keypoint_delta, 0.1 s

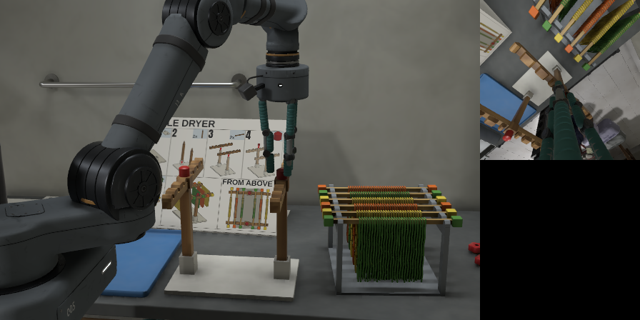R 77 330 1169, 0 100 0, 99 0 -15, 32. Base. Camera 581, -1 26 97, 100 2 0

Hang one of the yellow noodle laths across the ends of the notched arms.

R501487503509502494510497498 B500500500
